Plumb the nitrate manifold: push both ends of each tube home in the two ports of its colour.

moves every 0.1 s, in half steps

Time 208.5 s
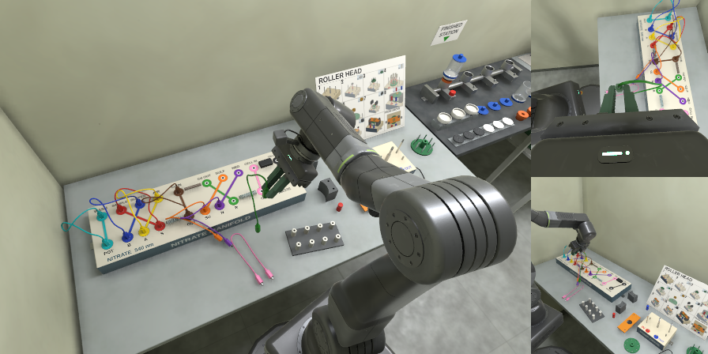C552 R509666362446581475458500591014e552578292

hold
hold
hold
hold
hold
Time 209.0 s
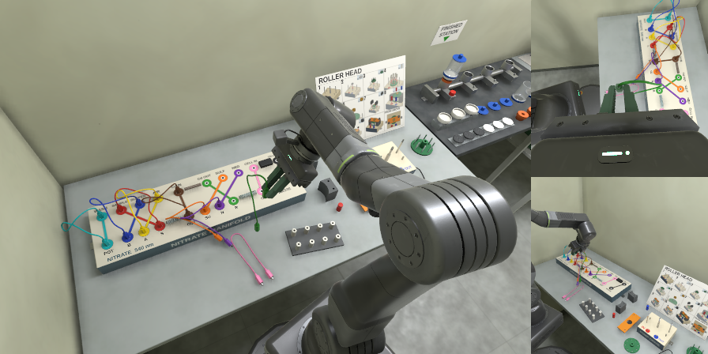C552 R509666362446581475458500591014e552578292

hold
hold
hold
hold
hold
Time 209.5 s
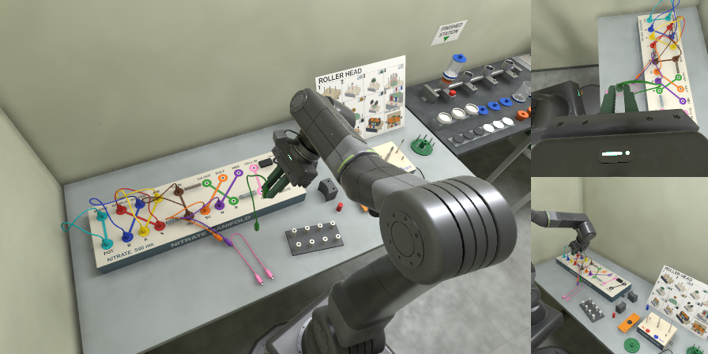C552 R509666362446581475458500591014e552578292

hold
hold
R477512493500498500500
R459530490500494500500
R460558497500486500500
R474582511500482500500
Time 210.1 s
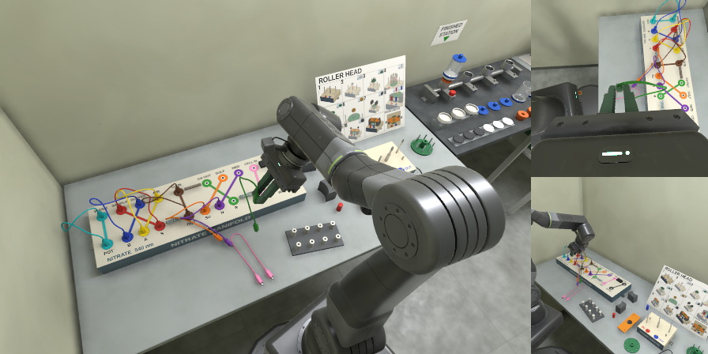C552 R503670361448581473455500589014e549578298

R485594522500480500500
R490594530500480500500
R491590539502480501500
R487586549502482501500
R486578557500490500500
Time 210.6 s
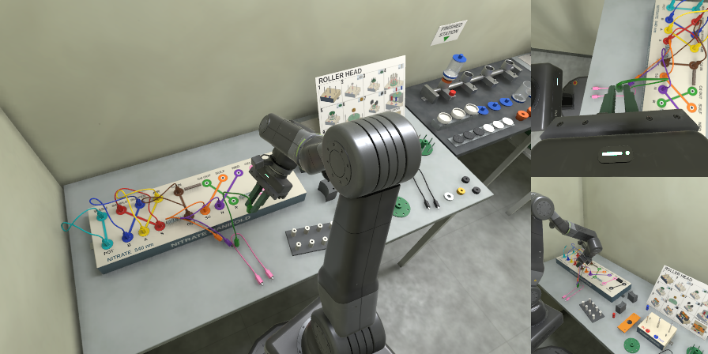C552 R499698370454580463437500578014e538585326

R483572564501496498500
R482570566
R483572564
R482578560
R479580552
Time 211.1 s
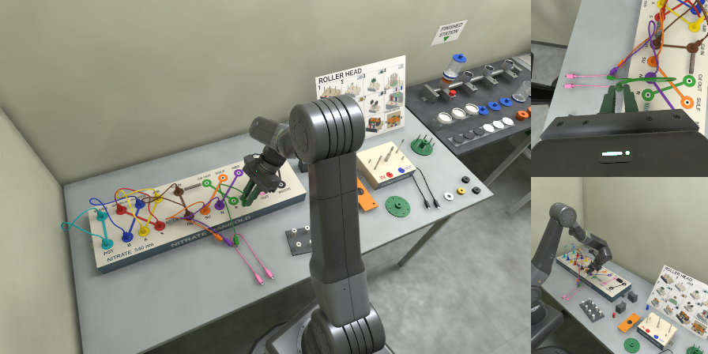C552 R494719388455581461436501577014e529600351

R471570551
R464556552
R463534548
R470514537
R484502519
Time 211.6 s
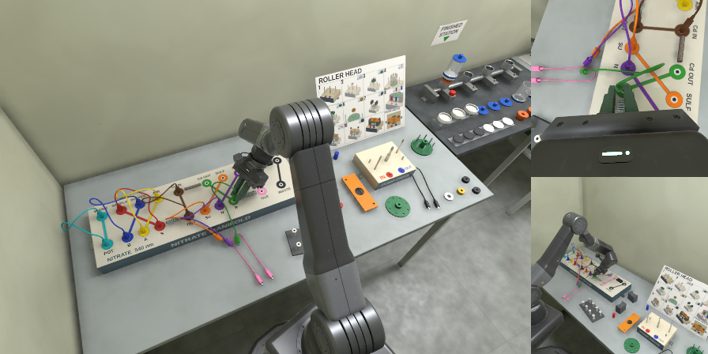C552 R485732402455581462436501577014e522613364

R496498505
hold
hold
hold
hold
